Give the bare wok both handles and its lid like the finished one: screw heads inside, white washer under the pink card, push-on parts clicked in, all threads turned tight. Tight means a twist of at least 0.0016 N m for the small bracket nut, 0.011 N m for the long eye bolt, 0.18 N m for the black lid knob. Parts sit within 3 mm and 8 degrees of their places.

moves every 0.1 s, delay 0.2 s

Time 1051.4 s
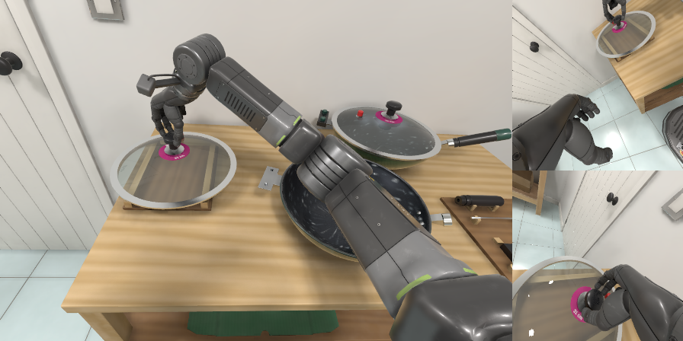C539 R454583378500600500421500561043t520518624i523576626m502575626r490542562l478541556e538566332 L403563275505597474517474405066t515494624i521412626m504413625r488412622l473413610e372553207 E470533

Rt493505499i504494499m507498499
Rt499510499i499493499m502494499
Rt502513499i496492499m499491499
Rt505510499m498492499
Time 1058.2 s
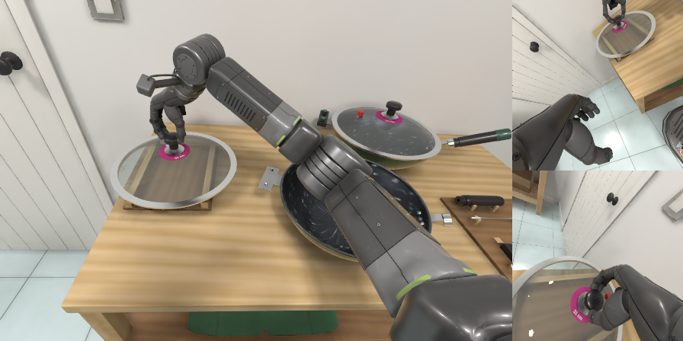C539 R454583379500600500421500561035t512521624i527570625m509573625r490542562l478541556e538566332 L403564275505597474517474405066t515494624i521412626m504413625r488412622l473413610e372553207 E470533

Rt508512498i493496499m495491499
Rt506512498i494495499m496491499
Rt504501500i496500500m497497500
Rt503498500i499502500m497501500
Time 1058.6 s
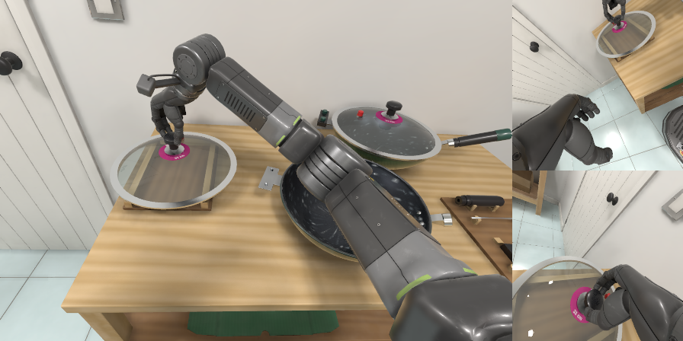C539 R454583379500600500421500561035t521522624i519573626m502570626r490542562l478541556e538566332 L403564275505597474517474405066t515494624i521412626m504413625r488412622l473413610e372553207 E470533

Rt502496500i500504500m497503500
Rt499496500i503503500m500504500
Rt493496500i508500500m506505500
Rt487498500i513496500m512505500
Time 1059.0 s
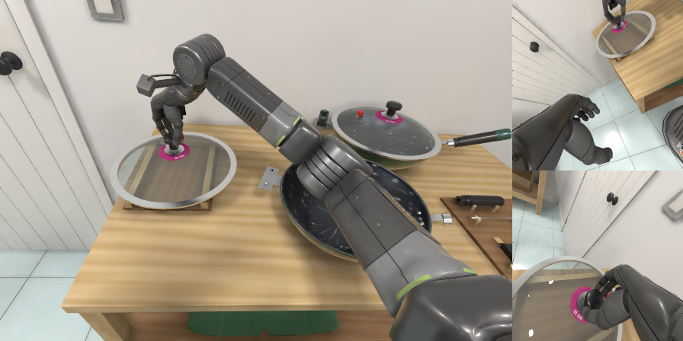C539 R454583378500600500421500561040t525520624i517576626m497571626r490542562l478541556e538566332 L403563275505597474517474405066t515494624i521412626m504413625r488412622l473413610e372553207 E470533

Rt485499499i513493499m514504499
Rt489502499i508493499m510501499
Rt496506499i502493499m505496499
Rt501511499i497493499m501492499
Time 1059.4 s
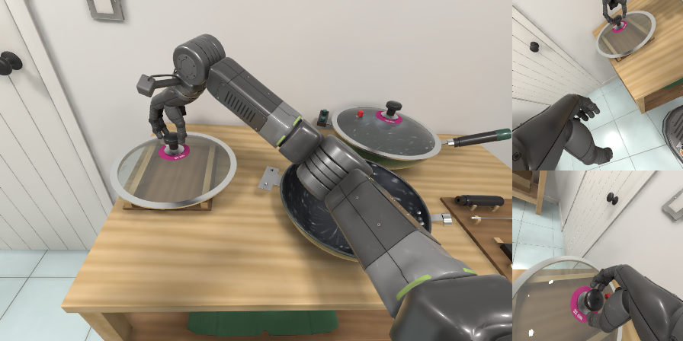C539 R454583379500600500421500561043t510517624i532571625m511577626r490542562l478541556e538566332 L403563275505597474517474405066t515494624i521412626m504413625r488412622l473413610e372553207 E470533

Rt503513499i496493499m499491499
Rt505510499i496495500m498493499
Rt506510499i496496500m497493499
Rt507510499i495497500m496493499
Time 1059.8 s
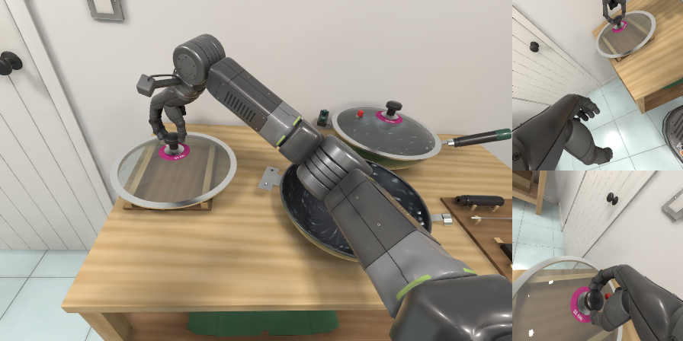C539 R454583379500600500421500561033t508522624i531567625m514573625r490542562l478541556e538566332 L403563275505597474517474405066t515494624i521412626m504413625r488412622l473413610e372553207 E470533

Rt508510498i494497499m494493498
Rt509511498i493498499m493492498
Rt509511498i493497499m493492498
Rt508512498i493496499m495491499
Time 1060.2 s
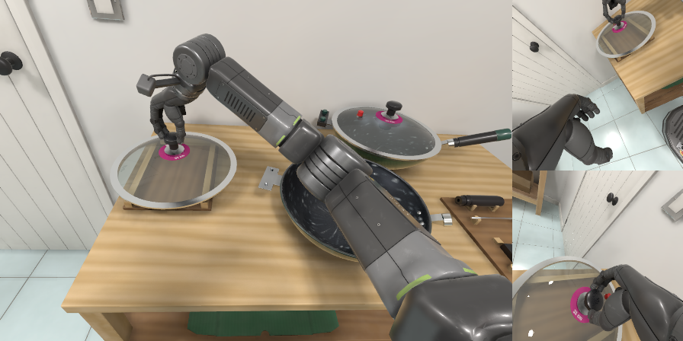C539 R454583379500600500421500561035t513521624i527569626m509573626r490542562l478541556e538566332 L403564275505597474517474405066t515494624i521412626m504413625r488412622l473413610e372553207 E470533

Rt506512498i494496499m496491499
Rt505512498i495495499m498492498
Rt504500500i498502500m497499500
Rt503496500i500504500m497503500
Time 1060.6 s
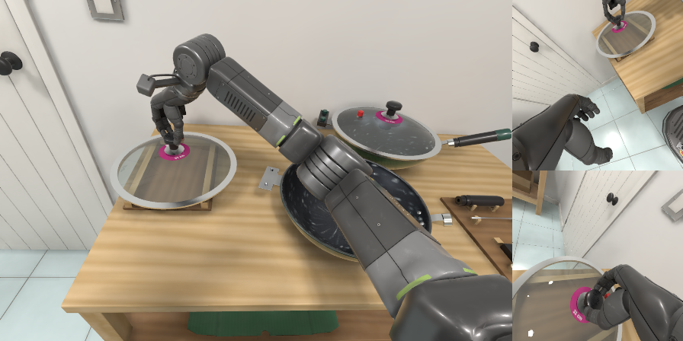C539 R454583379500600500421500561034t521522624i518573626m500569626r490542562l478541556e538566332 L403564275505597474517474405066t515494624i521412626m504413625r488412622l473413610e372553207 E470533

hold
Rt496496500i505501500m503505500
Rt489496500i511498500m510506500
Rt484498500i514494500m514505500
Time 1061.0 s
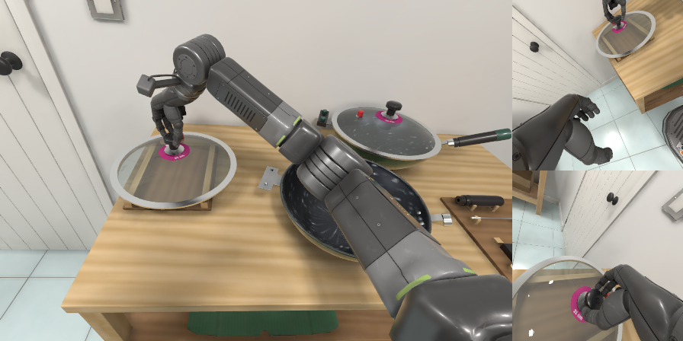C539 R454583378500600500421500561040t525519624i518576626m497572626r490542562l478541556e538566332 L403563275505597474517474405066t515494624i521412626m504413625r488412622l473413610e372553207 E470533

Rt487501499i511493499m513502499
Rt493505499i504493499m507498499
Rt499510499i499493499m502494499
Rt502513499i496493499m499492499
